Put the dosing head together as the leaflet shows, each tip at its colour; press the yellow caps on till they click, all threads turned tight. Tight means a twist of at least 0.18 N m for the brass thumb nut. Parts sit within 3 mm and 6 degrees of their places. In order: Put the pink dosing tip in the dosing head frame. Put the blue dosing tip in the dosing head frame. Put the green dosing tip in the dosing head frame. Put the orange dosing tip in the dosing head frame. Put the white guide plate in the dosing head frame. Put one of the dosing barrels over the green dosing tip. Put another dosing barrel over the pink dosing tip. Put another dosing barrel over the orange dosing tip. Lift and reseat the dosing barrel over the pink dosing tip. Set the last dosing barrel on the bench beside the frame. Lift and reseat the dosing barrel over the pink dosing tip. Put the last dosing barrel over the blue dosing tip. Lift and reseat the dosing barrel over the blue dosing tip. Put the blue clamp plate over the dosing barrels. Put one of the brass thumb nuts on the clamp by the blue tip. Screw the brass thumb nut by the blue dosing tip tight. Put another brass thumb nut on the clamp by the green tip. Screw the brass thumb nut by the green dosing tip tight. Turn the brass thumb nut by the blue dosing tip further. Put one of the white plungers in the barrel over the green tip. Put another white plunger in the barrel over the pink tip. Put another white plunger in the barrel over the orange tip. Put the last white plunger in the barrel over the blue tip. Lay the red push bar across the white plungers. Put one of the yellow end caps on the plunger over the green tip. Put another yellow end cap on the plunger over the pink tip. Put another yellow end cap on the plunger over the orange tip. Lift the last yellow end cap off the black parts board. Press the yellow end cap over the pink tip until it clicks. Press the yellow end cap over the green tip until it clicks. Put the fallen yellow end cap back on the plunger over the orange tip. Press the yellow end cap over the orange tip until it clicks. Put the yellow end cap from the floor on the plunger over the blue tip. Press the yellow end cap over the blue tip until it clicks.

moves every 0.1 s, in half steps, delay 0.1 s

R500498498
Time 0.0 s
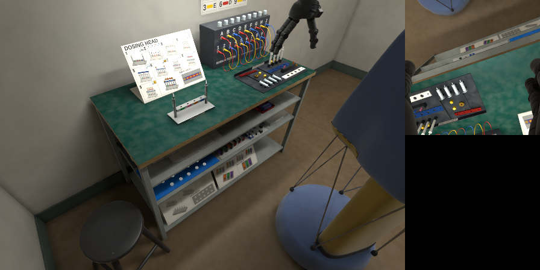C544 R593584477500600499403499474152t500408677i515590678m485590678e691477525

R500494498
R500482498e500486502
R498468496e498470502
R498456496e500458502
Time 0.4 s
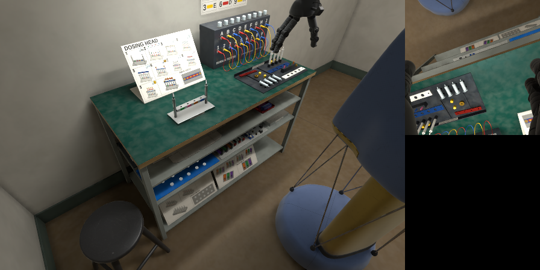C544 R593580477499600499403499474152t500408677i515590678m485590678e692473525

R500448496e502456500
R500448498e504458500
R500456498e502462500
R498460498e500464502
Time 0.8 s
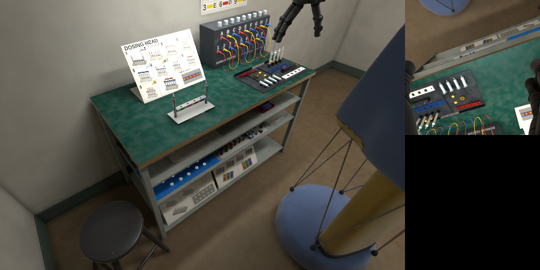C544 R593569477500600499403499474152t500408677i515590678m485590678e692463524

R498460498e500464502
R500462498e500464502
R500464498e500464504
R500462498e498462504
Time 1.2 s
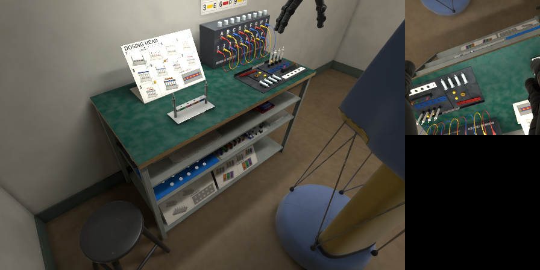C544 R593561477500600499403499474152t500408677i515590678m485590678e692455524

R498466496e496464506
R498478496e496476506
hold
hold
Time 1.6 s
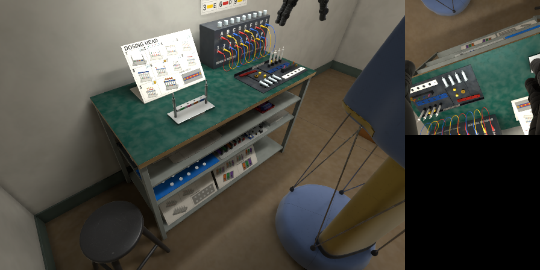C544 R592557477500600499403499474152t500408677i515590678m485590678e691449525

hold
hold
hold
B500502502
B499510510
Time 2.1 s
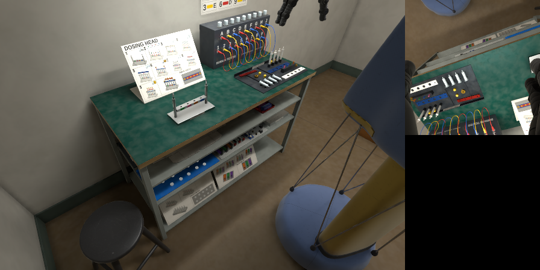C544 R592557477500600499403499474152t500408677i515590678m485590678e691449525

B498523521
B498535531
B497544540
B495551548
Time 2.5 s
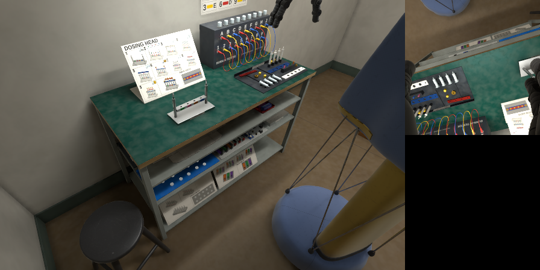C544 R576557465499600499406499467152t500408677i515590678m485590678e665449519

B494558553
B494560555
R504496498 B493561557
B494558554
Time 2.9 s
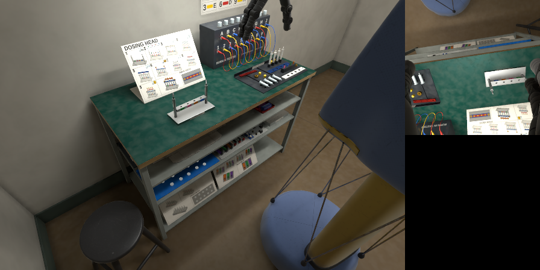C544 R543557436500600499412499452152t500408677i515590678m485590678e623449504

B495553549
B496545542
B497535532
B498525523
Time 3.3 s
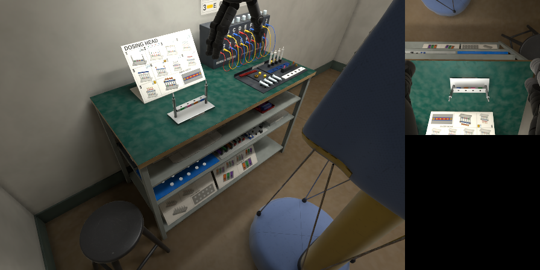C544 R519557406500600500420500440152t500408677i515590678m485590678e592449487

B499512511
hold
hold
hold
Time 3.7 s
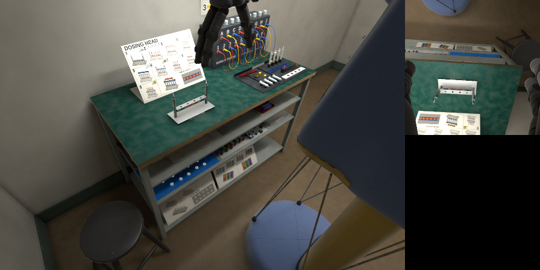C544 R516556401500600499422500438152t500408677i515590678m485590678e587449484

hold
hold
hold
hold
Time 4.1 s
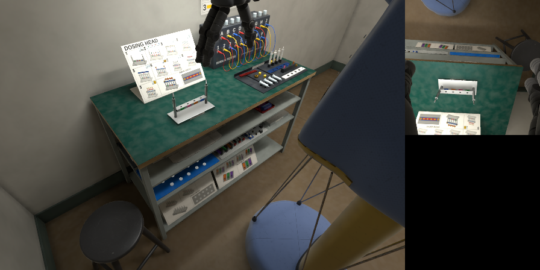C544 R515557400500600499422499438152t500408677i515590678m485590678e587449484

hold
R511496513500498500500t500506500i500494500m500494500
R522498531500494500500t500512500i500488500m500488500
R537508554500490500500t500511500i500489500m500489500
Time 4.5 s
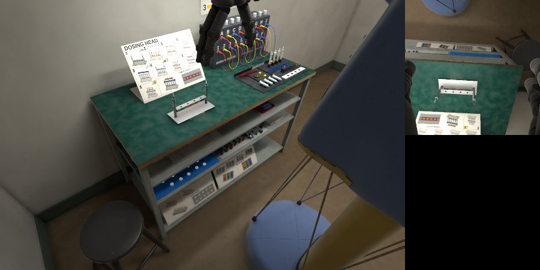C544 R517556403500600499422499437152t500412677i515586679m485586679e590449488

R546520573500488500500t500510499i500490499m500490499e549510565
R554530583500484500500t500507499i500489499m500489499e558512573
R555532585500482500500t500506500i500489500m500489500
R556532583500482498500t500506500i500488500m500488500
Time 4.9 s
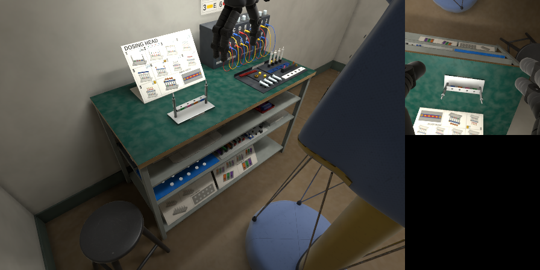C544 R527562420499600499430499429124t500425676i515571678m485571678e602452503

R554534583502480498500t500507500i500487500m500487500
R554536583502480500500t500508500i500488500m500488500e567520562
R552536581502480500500t500508500i500488500m500488500e571518558
R554536583502478498500t500508500i500488500m500488500e571524558
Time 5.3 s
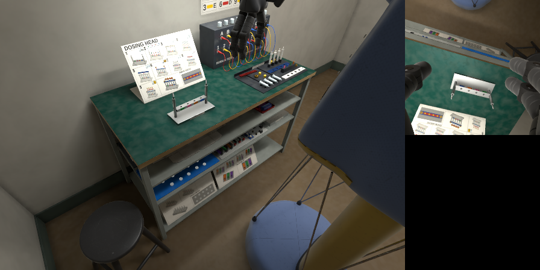C544 R540570439499600499442499419101t500433677i515557678m485557678e617457518

R552536581502476498500t500509500i500488500m500488500e569526556
R554538583502476500500t500510500i500488500m500488500e573530556
R554538583502476500500t500510500i500488500m500488500e577532554
R552536581502476498500t500509500i500488500m500488500e575534550
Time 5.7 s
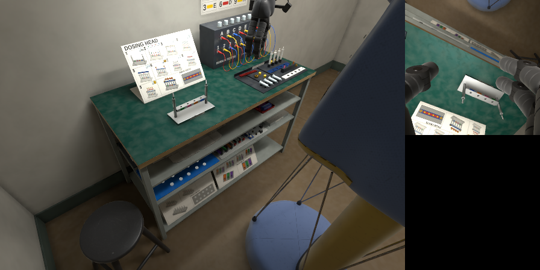C544 R552579458499600499457499410076t500444677i515543678m485543678e634463530

R552536581502474498500t500511500i500488500m500488500e578536546
R554538581502474498500t500512500i500488500m500488500e582536545
R554538583502474500500t500512500i500488500m500488500e584538541
R554538583502474500500t500512500i500489500m500489500e584540537
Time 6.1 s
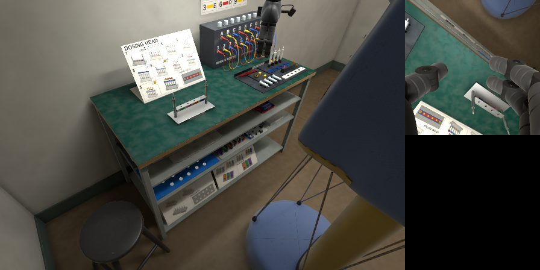C544 R564588478500600499476499403048t500457677i515528678m485528678e652472540

R552538581502474500500t500512500i500495500m500495500e582542533
R552538581502474498500t500512500i500496500m500496500e583544529
R552538579502474498500t500512500e581546526
R552538581502474500500t500504499i500495499m500495499e583546521
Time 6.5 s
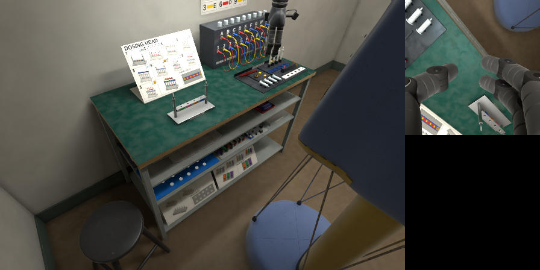C544 R575597497500600499496499400026t500472677i515520678m485520678e670481546

R552538581502474500500t500516494i500485495m500485495e583546519
R552538581502474500500t500503499i500498499m500498499e577546512
R550538581502476500500t500514495i500492497m500492497e578546510
R550540581502476500500t500496503i500508503m500508503e576548508
